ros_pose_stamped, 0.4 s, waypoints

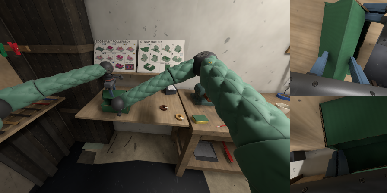R 821 40 95, 85 -19 -49, 22 98 -1, 2. L 855 145 158, 15 -4 -99, -96 23 -16, 50. Base. Head -8 31. Camera 154 -10 538, 84 -12 -52, -14 -99 0
right_pose: {position: {x: 0.8209, y: 0.0405, z: 0.0949}, orientation: {x: 0.091, y: 0.858, z: -0.059, w: 0.502}}
right_gripper: {position: 0.0023}
left_pose: {position: {x: 0.8552, y: 0.1453, z: 0.1580}, orientation: {x: -0.617, y: 0.783, z: -0.062, w: 0.049}}
left_gripper: {position: 0.0500}
base: {forward: 0.0000, left: 0.0000, turn_left: 0.000}
head: {pan: -0.141, tilt: 0.540}

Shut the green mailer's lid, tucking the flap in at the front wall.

right_pose: {position: {x: 0.8209, y: 0.0405, z: 0.0954}, orientation: {x: 0.091, y: 0.856, z: -0.059, w: 0.505}}
right_gripper: {position: 0.0143}
left_pose: {position: {x: 0.8559, y: 0.1447, z: 0.1564}, orientation: {x: -0.617, y: 0.783, z: -0.062, w: 0.049}}
left_gripper: {position: 0.0461}
head: {pan: -0.138, tilt: 0.540}
